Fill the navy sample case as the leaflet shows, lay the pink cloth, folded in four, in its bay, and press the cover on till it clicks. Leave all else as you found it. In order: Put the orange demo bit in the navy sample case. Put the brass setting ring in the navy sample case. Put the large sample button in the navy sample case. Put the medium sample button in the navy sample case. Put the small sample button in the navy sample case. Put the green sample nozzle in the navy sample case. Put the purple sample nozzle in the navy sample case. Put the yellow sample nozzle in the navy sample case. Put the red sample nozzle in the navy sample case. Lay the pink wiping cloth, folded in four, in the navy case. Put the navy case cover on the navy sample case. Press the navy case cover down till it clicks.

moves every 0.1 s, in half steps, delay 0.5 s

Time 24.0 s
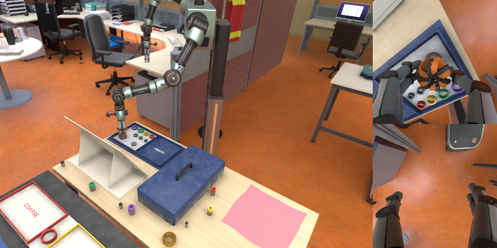C533 R430685783500600500504500400126t500425646i512574647m488574647e462554797 L415726576500600500474500597047t500532645i512468646m488468646e489649598

L501504503
L501504503
L501504503
L501502504
L502500507
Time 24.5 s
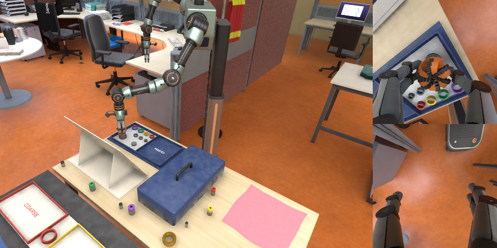C533 R430685783500600500504500400126t500425646i512574647m488574647e462554797 L414726576500600500474501597047t500532645i512468646m488468646e488648598

L502502507
L504500508
L504498506
L501500503
L500502500
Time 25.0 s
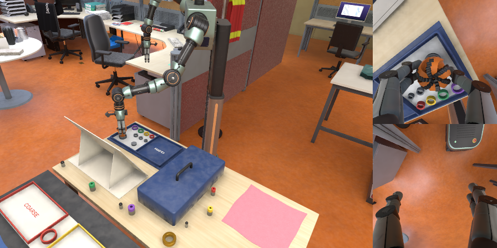C533 R430685783500600500504500400126t500425646i512574647m488574647e462554797 L414726576500600499474501597047t500532645i512467646m488468646e488649598

L502504501
hold
L502506501
L503504499
L505502498
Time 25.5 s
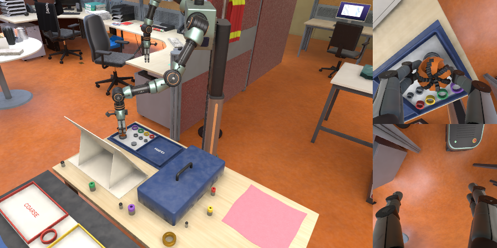C533 R430685783500600500504500400126t500425646i512574647m488574647e462554797 L414726576500600499474501597047t500532645i512468646m488468646e489649598

hold
L507500498
L508498496
L508500495
L507498492
hold
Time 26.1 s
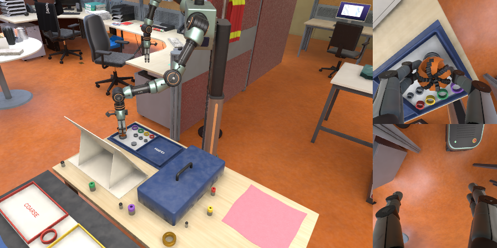C533 R430685784500600500504500400126t500425646i512574647m488574647e462554797 L415726576500600500474500597047t500532645i512468646m488468646e489649598

L503500499
L499502502
L501504503
L502504501
L502504501
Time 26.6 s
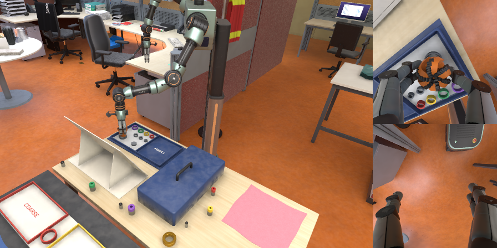C533 R430685783500600500504500400126t500425646i512574647m488574647e462554797 L415726575500600500474500597047t500532645i512468646m488468646e490649597

L502506501
hold
hold
hold
hold
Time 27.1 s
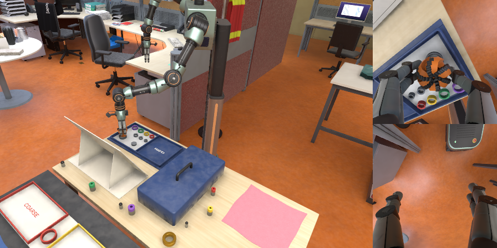C533 R430685783500600500504500400126t500425646i512574647m488574647e462554797 L415727575500600499474501597047t500532645i512468646m488468646e489649597

L502504501499500497500
hold
L504502501
L504500501
hold
L502498501
L504500501
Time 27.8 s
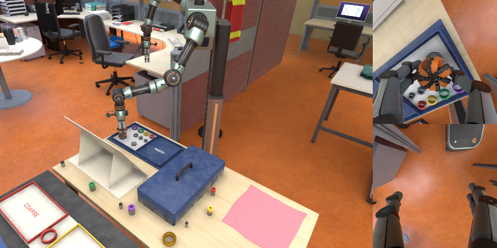C533 R430685783500600500504500400126t500425646i512574647m488574647e462554797 L415727575501600499474501597047t500532645i512468646m488468646e488649598

L504500501500500500500
L504496499
L503498499
L503502499
hold
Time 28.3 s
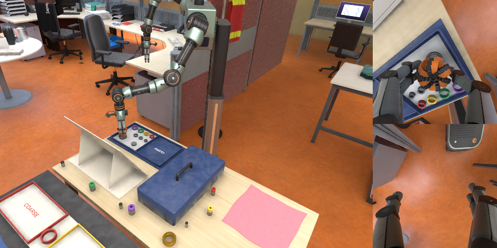C533 R430685783500600500504500400126t500425646i512574647m488574647e462554797 L415726575502600499474501597047t500532645i512468646m488468646e489649598

L503504499
hold
L504504499
L504502499
L503500497
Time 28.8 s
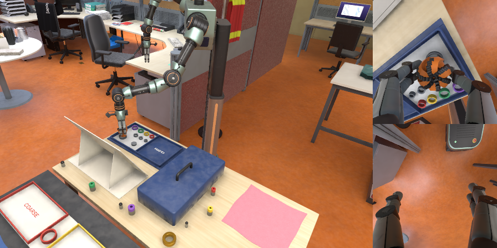C533 R430685783500600500504500400126t500425646i512574647m488574647e462554797 L415727575502600499474501597047t500532645i512468646m488468646e489649598

L504502495
L501500496
L500498500
hold
L499498502
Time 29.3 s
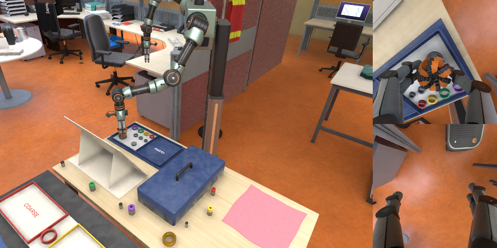C533 R430685783500600500504500400126t500425646i512574647m488574647e462554797 L415727575502600499474501597047t500532645i512468646m488469646e488649598

L499496502
L502498501
L504502499
L504504499
L504506501
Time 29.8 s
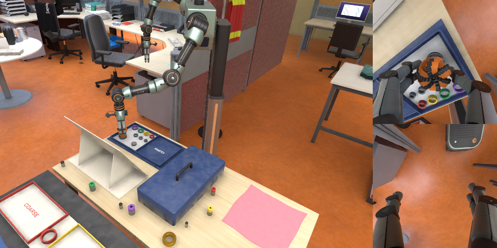C533 R430685783500600500504500400126t500425646i512574647m488574647e462554797 L415727575502600499474501597047t500532645i512468646m488469646e488648598

L502506501
L502506501498500499500
L502504501
L504504501498500499500
L504504501498500499500
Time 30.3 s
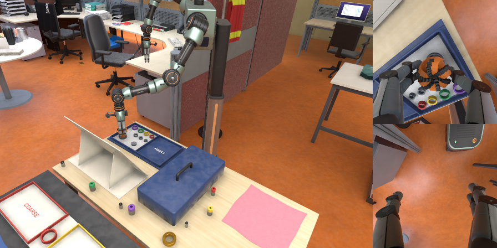C533 R430685783500600500504500400126t500425646i512574647m488574647e462554797 L415728575502600499474501597047t500532645i512468646m488469646e488648598

L503506499496500499500
L503508499
L503508499498500499500
hold
L504506499
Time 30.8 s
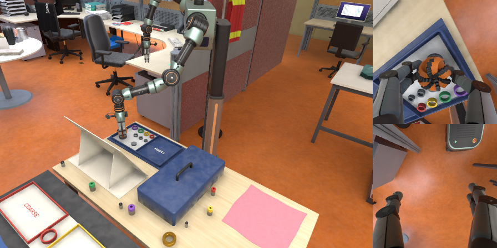C533 R430685783500600500504500400126t500425646i512574647m488574647e462554797 L415729575502600498474503597047t500532645i512468646m488468646e487648599

L504506499500502500500
hold
L503498499500500500500
Li500518496m500516497
L501500498
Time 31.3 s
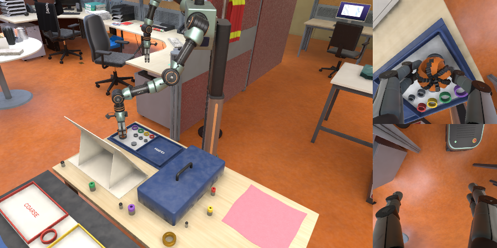C533 R430685784500600500504500400126t500425646i512574647m488574647e462554797 L415729575502600496475504597047t500532645i512468646m488468646e486648600

hold
hold
Lt500484496i500515496m500514497
Lt500493499i500506499m500506499
Lt500501500i500499500m500499500
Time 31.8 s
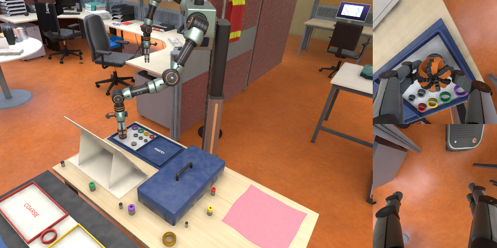C533 R430685783500600500504500400126t500425646i512574647m488574647e462554797 L415729575502600496475504597047t500532645i512468646m488468646e487648599

Lt500502500i500498500m500498500
Lt500503500i500497500m500497500
Lt500503500i500496500m500496500
Lt500510500i500490500m500489500
Lm500491500
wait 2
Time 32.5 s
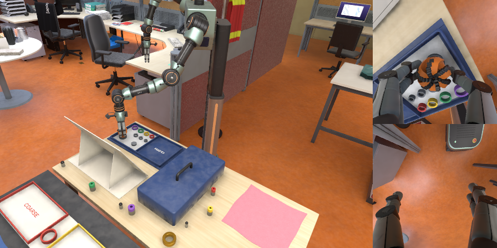C533 R430685783500600500504500400126t500425646i512574647m488574647e462554797 L415729575502600496475504597052t500535645i512466646m488466647e487648599

Li500499500
hold
hold
L504476501
L504454501
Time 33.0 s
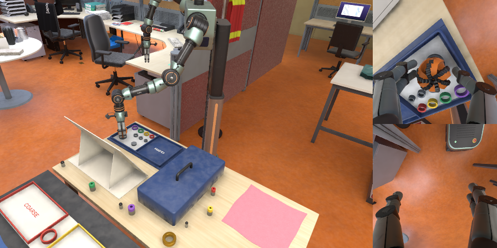C533 R430685783500600500504500400126t500425646i512574647m488574647e462554797 L415729575502600496475504597071t500545645i512456646m488457646e487648599

L511436500
L525430501
L553436500
L580450503
L588468504
L582482504
L567490503
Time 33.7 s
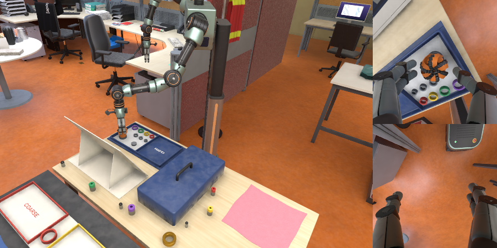C533 R430685783500600500504500400126t500425646i512574647m488574647e462554797 L416719575502600496475504597072t500545645i512456646m488456646e493650596

L548492502
L525496502
L510498502
hold
hold
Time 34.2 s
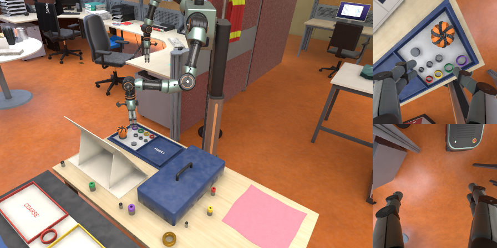C533 R430685783500600500504500400126t500425646i512574647m488574647e462554797 L435710576502600496475505597072t500545645i512456646m488456646e515650584

hold
B499503500
B497509500
B495516500
B493523500
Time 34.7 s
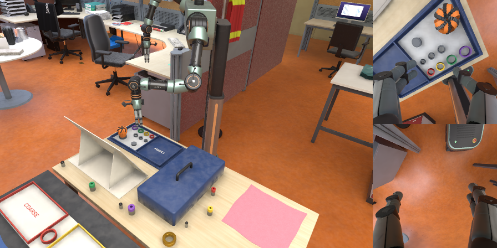C533 R430685783500600500504500400126t500425646i512574647m488574647e462554797 L440709576502600496475504597072t500545645i512456646m488456646e518649582

B491529500
B489536500
B487541501
B486546501
B485550500
